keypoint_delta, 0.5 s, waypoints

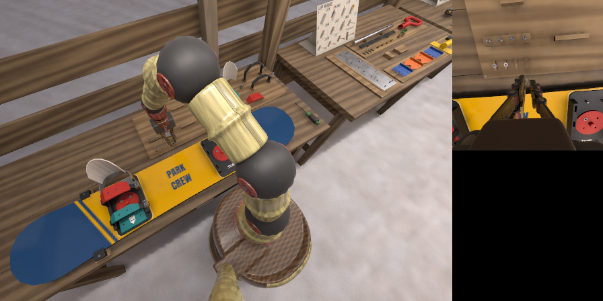R -274 788 485, -1 100 1, 87 0 49, 11. Base. Camera 867, 0 88 48, 100 0 0

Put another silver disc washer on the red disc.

R681491446508500506492500490 B500500500
